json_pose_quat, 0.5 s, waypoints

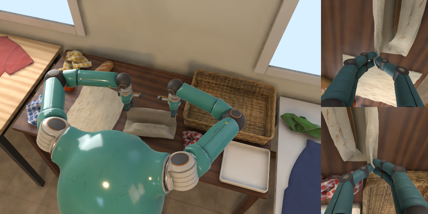R 479 -109 863, 11 1 -99, 98 17 11, 0, tips 0 -10 145, 12 3 146, -12 4 146. L 442 123 866, 11 1 -99, -98 -15 -11, 0, tips 0 9 146, 12 -4 147, -12 -5 147. Base. Camera -331 -261 2050, 56 15 -81, 29 -96 2
{"right": {"position": [0.479, -0.109, 0.863], "rotation": [0.038, 0.642, 0.765, 0.041], "gripper": 0.000, "thumb": [0.000, -0.010, 0.145], "index": [0.012, 0.003, 0.146], "middle": [-0.012, 0.004, 0.146]}, "left": {"position": [0.442, 0.123, 0.866], "rotation": [0.040, -0.756, 0.652, -0.038], "gripper": 0.000, "thumb": [0.000, 0.009, 0.146], "index": [0.012, -0.004, 0.147], "middle": [-0.012, -0.005, 0.147]}, "base": [0.000, 0.000, 0.000]}

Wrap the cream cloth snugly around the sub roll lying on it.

{"right": {"position": [0.421, -0.119, 0.874], "rotation": [0.058, 0.641, 0.762, 0.068], "thumb": [0.000, -0.004, 0.143], "index": [0.012, 0.000, 0.145], "middle": [-0.012, 0.000, 0.145]}, "left": {"position": [0.384, 0.115, 0.878], "rotation": [0.067, -0.754, 0.650, -0.060], "thumb": [0.000, 0.001, 0.143], "index": [0.012, 0.002, 0.145], "middle": [-0.012, 0.002, 0.144]}}
